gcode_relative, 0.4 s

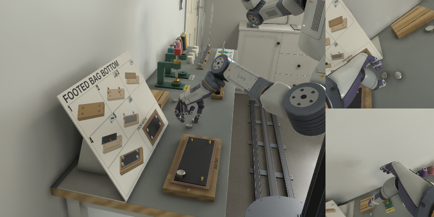R 544 -362 459, 49 66 -57, 75 -65 -11, 96, tips 15 -12 123, 21 106 124, 4 106 125, -13 107 122, -28 104 102. L 531 113 39, 0 0 -100, -100 2 0, 33, tips 15 -23 124, 24 -70 125, 6 -70 125, -10 -40 66, -21 -39 60. Base. Camera 576 1036 515, 5 -90 -43, -100 -6 2

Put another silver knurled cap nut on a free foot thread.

T2 G91 G1 X-0.1 Y0.4 Z-19.9 A0.0 B0.0 C0.0 S32.8
